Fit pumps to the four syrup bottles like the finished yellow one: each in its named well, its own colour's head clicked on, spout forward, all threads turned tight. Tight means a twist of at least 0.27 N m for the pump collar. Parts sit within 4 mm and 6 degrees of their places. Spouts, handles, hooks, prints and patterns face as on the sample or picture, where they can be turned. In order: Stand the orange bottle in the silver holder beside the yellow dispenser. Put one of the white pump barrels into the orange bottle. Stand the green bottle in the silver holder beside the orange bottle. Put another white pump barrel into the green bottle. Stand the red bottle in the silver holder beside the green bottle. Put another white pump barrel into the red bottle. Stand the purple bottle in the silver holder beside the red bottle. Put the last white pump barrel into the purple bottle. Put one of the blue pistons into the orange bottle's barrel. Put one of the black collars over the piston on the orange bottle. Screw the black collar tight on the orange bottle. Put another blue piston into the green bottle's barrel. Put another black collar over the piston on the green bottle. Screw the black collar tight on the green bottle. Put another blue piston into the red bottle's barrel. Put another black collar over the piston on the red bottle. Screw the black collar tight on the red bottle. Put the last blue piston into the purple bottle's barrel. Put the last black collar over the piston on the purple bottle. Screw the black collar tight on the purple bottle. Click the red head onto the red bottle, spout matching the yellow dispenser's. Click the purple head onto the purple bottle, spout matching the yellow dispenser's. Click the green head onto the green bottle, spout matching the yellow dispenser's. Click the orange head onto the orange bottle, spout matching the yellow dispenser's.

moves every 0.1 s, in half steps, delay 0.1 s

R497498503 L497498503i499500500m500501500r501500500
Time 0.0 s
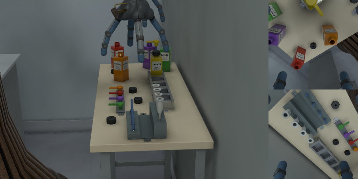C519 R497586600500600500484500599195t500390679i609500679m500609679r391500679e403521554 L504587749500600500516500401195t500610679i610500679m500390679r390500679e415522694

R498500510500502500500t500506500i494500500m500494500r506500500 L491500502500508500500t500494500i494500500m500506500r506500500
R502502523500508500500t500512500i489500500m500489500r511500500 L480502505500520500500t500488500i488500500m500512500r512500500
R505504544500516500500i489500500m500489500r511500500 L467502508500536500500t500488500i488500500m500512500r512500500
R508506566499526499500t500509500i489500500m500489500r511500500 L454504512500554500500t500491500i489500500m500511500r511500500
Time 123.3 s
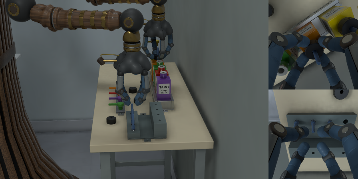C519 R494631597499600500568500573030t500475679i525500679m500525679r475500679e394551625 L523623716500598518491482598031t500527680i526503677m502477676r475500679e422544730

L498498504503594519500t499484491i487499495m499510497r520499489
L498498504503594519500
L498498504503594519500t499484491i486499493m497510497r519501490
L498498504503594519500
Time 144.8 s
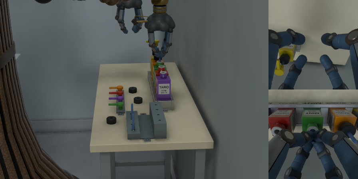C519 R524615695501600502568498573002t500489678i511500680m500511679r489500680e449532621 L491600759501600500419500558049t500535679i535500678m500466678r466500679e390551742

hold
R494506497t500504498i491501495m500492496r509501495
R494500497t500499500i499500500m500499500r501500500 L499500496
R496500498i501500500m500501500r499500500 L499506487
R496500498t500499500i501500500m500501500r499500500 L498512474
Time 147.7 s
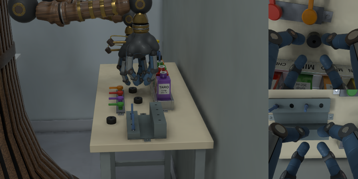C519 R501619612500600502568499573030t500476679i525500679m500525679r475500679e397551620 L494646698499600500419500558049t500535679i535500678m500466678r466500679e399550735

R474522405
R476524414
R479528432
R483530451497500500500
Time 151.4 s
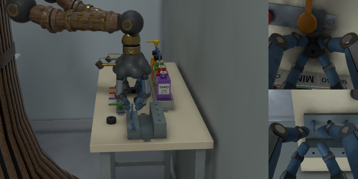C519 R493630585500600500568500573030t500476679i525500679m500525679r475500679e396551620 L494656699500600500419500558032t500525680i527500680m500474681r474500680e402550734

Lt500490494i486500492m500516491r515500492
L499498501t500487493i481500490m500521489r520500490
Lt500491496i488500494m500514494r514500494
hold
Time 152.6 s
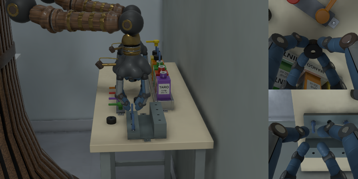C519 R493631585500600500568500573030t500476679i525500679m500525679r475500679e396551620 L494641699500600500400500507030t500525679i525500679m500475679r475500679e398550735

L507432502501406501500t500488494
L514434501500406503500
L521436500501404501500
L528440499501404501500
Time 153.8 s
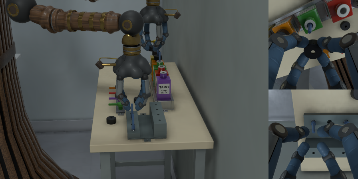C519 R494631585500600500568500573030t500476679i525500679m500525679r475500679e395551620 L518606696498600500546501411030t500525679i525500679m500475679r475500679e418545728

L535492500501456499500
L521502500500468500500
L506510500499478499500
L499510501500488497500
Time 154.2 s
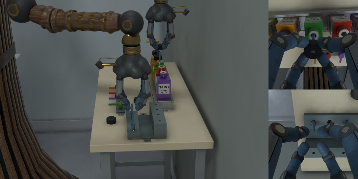C519 R494631585500600500568500573030t500476679i525500679m500525679r475500679e395551620 L525605695498600500571501429030t500525679i525500679m500475679r475500679e425542725

hold
L497498503500500500500
hold
hold
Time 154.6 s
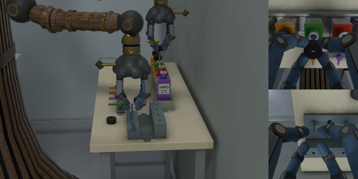C519 R493630585500600500568500573030t500476679i525500679m500525679r475500679e395551620 L524606696499600500573501432030t500525679i525500679m500475679r475500679e425542725

L499502501
L497506500
L497508500
L496510501
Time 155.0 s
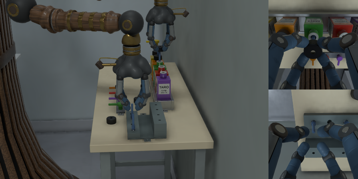C519 R494631585500600500568500573030t500476679i525500679m500525679r475500679e395551620 L524608695499600500573501432030t500525679i525500679m500475679r475500679e425542725

L497510503
L499510501
L499508501
L497508503
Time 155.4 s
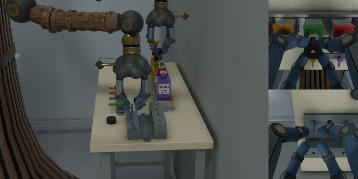C519 R493631585500600500568500573030t500476679i525500679m500525679r475500679e395551620 L524610695499600500573501432030t500525679i525500679m500475679r475500679e425542725

L497510503
L499510501
L499508501
L497508503
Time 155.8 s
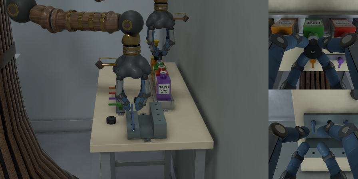C519 R493631585500600500568500573030t500476679i525500679m500525679r475500679e395551620 L525612695499600500573501432030t500525679i525500679m500475679r475500679e425542725

L497508503
L497508503
L499510501
L497510500
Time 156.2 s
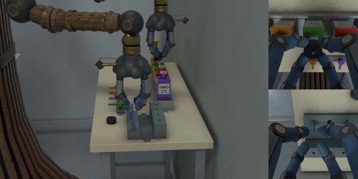C519 R493631585500600500568500573030t500476679i525500679m500525679r475500679e395551620 L524615695499600500573501432030t500525679i525500679m500475679r475500679e425542725

L499508501
L497508503
L497508503
L497510503
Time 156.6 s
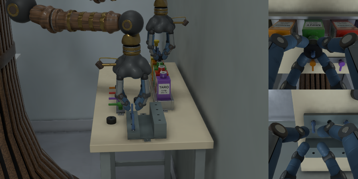C519 R494631585500600500568500573030t500476679i525500679m500525679r475500679e395551620 L524617695499600500573501432030t500525679i525500679m500475679r475500679e425542725

L499510501
L499508501
L499508501
L497508503
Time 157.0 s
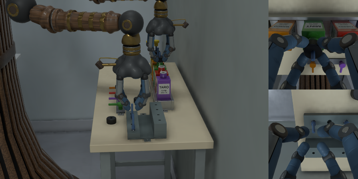C519 R494631585500600500568500573030t500476679i525500679m500525679r475500679e395551620 L525619695499600500573501432030t500525679i525500679m500475679r475500679e425542725

L497508503
L497510503
hold
hold
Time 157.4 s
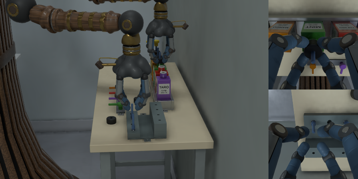C519 R493630585500600500568500573030t500476679i525500679m500525679r475500679e395551620 L524621695499600500573501432030t500525678i525500678m500475679r475500678e425542725

L499506501
hold
L499498501
hold
L499500501
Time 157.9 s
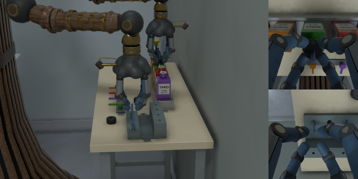C519 R494631585500600500568500573030t500476679i525500679m500525679r475500679e396551620 L524621695499600500573501432030t500524678i525500678m500475679r475500678e425542725

hold
hold
hold
L497502503500514500500
L497502503500526500500
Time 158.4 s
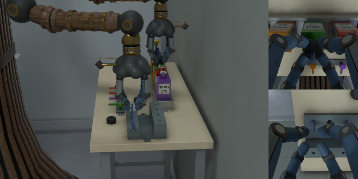C519 R493630585500600500568500573030t500476679i525500679m500525679r475500679e395551620 L524621695499600500572501431030t500524678i525499678m500475679r475500678e425542725

L497502503499532499500i484502492r518499491
L497504503499538499500
L497504503499558499500
L497504503500582500500
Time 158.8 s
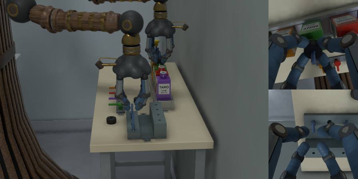C519 R493630585500600500568500573030t500476679i525500679m500525679r475500679e395551620 L524621695500600500551500414030t500525678i525500678m500475679r475500679e425542725

L499504501500596500500
L499504501500600500500
L497504503500600500500
L497504503499600501500
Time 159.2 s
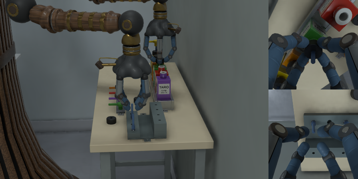C519 R493631585500600500568500573030t500476679i525500679m500525679r475500679e396551620 L524621695500600500482500402030t500525679i525500678m500475679r475500679e425542727

L499504501499602501500
L499504501500602500500
L497504503500600500500
L497504503499600501500
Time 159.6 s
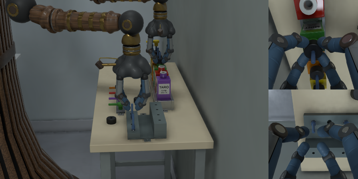C519 R493630585500600500568500573030t500476679i525500679m500525679r475500679e396551620 L524621695500600500419500442030t500525679i525500678m500475679r475501679e426542729

L499504501499600501500
L499504501500600500500
L497504503499602499500
L497504503500602500500
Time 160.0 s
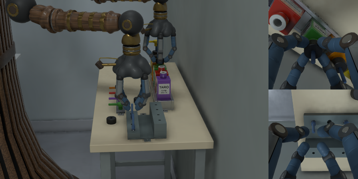C519 R493630585500600500568500573030t500476679i525500679m500525679r475500679e396551620 L524621695500600500401500513030t500525679i525500678m500475679r475501679e427542732

L499504501500600500500
L499504501500600500500
L497504503500600500500
L497504503500600500500
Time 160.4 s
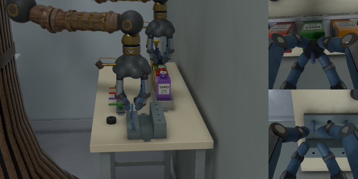C519 R493630585500600500568500573030t500476679i525500679m500525679r475500679e395551620 L524621695500600500437500578030t500525679i525500678m500475679r475501678e428542734

L499504501499602501500
L499504501499602501500
L497504503500600500500
L497504503500600500500
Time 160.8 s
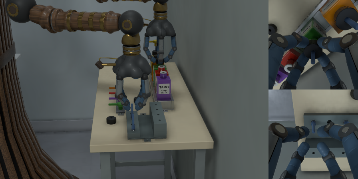C519 R493630585500600500568500573030t500476679i525500679m500525679r475500679e396551620 L524621695499600500509500600030t500525679i525500678m500475679r475501678e429541737

L497504503500600500500
L497504503500600500500
L497504503500602500500t499487493i484500492m501519490r518498491
L497504503499602501500
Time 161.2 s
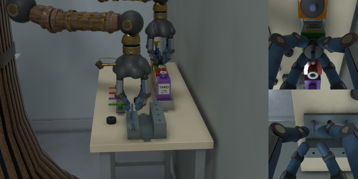C519 R493630585500600500568500573030t500476679i525500679m500525679r475500679e395551620 L524621695500600501575500566030t500525679i525500678m500475679r475500678e430541739

L497504503499600501500e516492521
L497504503499574499500
L497502503499534499500
hold
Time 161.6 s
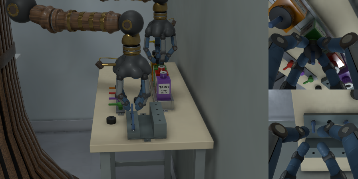C519 R494631585500600500568500573030t500476679i525500679m500525679r475500679e395551620 L524621695500600500599500511030t500524678i525500678m500475679r475500678e432540743

hold
L497500503t499491496i489501495m501514493r513499494
L497498503t500498499i497500499m500504499r504500499
Lt500501500i501500500m500499500r499500500
L499496501t500501500i501500500m500499500r499500500
Lt500502499i502500499m500498499r498500499
L497494500500494500500t500502499i502500499m500498499r498500499
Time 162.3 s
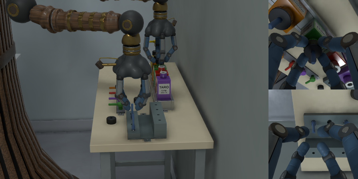C519 R494630585500600500568500573030t500476679i525500679m500525679r475500679e395551620 L524621695500600500599500510035t500527679i527500679m500472679r473500679e432540743

L496492501500458500500t500505500i505500500m500495500r495500500
L497492503500420500500m500496500
L497494500500404500500
L499492501501402501500
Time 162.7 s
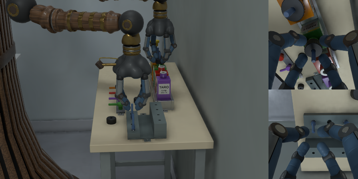C519 R493630585500600500568500573030t500476679i525500679m500525679r475500679e395551620 L524620695500600499582500557043t500531679i532500679m500468679r469500679e430541741

L499494501501402501500
L499496501501402499500
L497498500501402499500
L496498501500402500500
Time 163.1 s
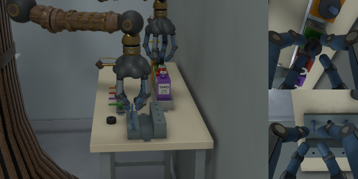C519 R494631585500600500568500573030t500476679i525500679m500525679r475500679e395551620 L524619695500600500530500595044t500532679i532500679m500468679r468500679e429541739

L497500503500402500500
L499500501500402500500
L499498501500402500500
L496498501500402500500
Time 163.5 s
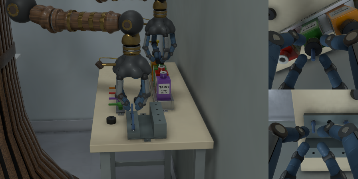C519 R493630585500600500568500573030t500476679i525500679m500525679r475500679e395551620 L524619695500600500449500586044t500532679i532500679m500468679r468500679e428542735

L496498501500402500500
L497500503501402501500
L499500501501402501500
L499498501501402499500
